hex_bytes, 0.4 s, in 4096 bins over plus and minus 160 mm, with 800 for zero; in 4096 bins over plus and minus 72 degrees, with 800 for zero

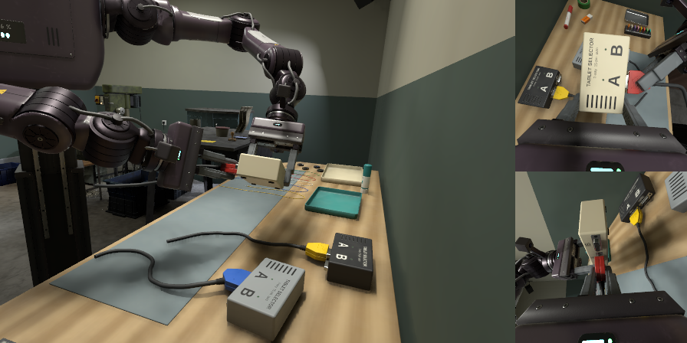R -50 137 545, 82 30 48, -13 93 -35, 15. L 26 153 568, -20 79 -59, -97 -7 23, 70. Camera 299, 1 25 97, 100 -5 0

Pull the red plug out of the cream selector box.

730801726800800800FFD8008137FD80080080074E
